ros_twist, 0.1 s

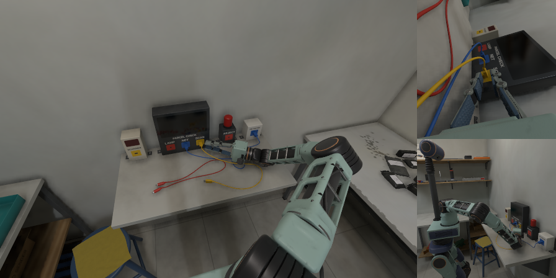R 618 -46 55, 52 85 -2, 1 1 100, 22. Base. Camera 1 115 682, 72 -18 -67, -24 -97 0

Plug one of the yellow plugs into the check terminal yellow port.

twist: {linear: {x: -0.052, y: -0.044, z: 0.109}, angular: {x: -0.08, y: -0.05, z: 0.08}}
gripper: {position: 0.022}
cmd_vel: {linear: {x: 0.000, y: 0.000}, angular: {z: 0.00}}
